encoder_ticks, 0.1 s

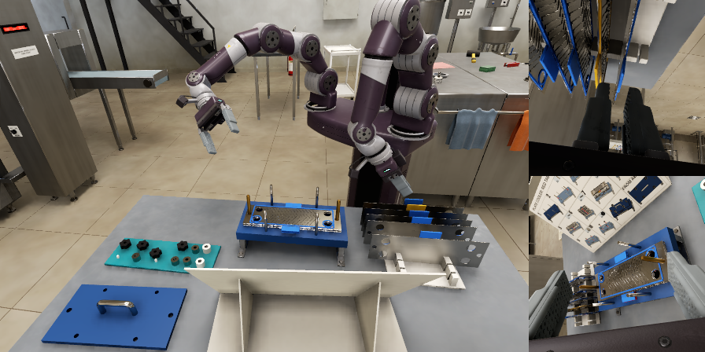R joints 11 33 28 59 -118 -71 -61, 595 -101 298, 21 81 -54, 46 -57 -68, 93. L joints -1 23 18 129 135 -45 -9, 251 296 155, -38 51 -78, -79 -61 -1, 17. Torso joints 747. Base. Camera 1003 587 651, -54 -66 -52, -76 65 -4
2173,2428,2372,2715,711,1236,1354,93,2033,2313,2258,3514,3589,1532,1944,17,747,0,0,2048

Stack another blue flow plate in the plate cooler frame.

2173,2427,2372,2715,711,1236,1354,94,2051,2323,2250,3506,3627,1529,1922,17,747,0,0,2048
